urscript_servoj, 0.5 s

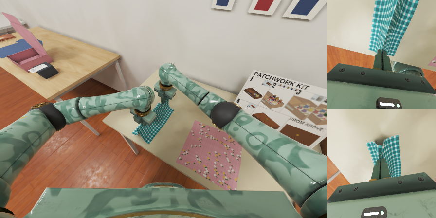R joints 65 -3 -55 54 79 -108 110, 572 8 103, 7 11 -99, -52 -84 -13, 2. L joints 67 27 -81 108 101 -123 88, 418 106 106, 7 12 -99, -52 -84 -14, 2. Torso joints 347. Base. Head 1 53. Camera 138 1 595, 60 1 -80, 1 -100 0
servoj([1.1394, -0.0556, -0.9580, 0.9348, 1.3856, -1.8839, 1.9226]) # right
rq_move(251) # right
servoj([1.1763, 0.4707, -1.4125, 1.8803, 1.7650, -2.1417, 1.5406]) # left
rq_move(250) # left
set_torso([0.347])
set_base([0.000, 0.000, 0.0000])
set_head([0.0115, 0.9211])

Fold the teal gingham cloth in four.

servoj([1.1585, -0.0319, -0.9114, 1.0461, 1.4032, -1.8773, 1.9545]) # right
servoj([1.3425, 0.4709, -1.4917, 1.9216, 1.9196, -2.2650, 1.6796]) # left
rq_move(242) # left
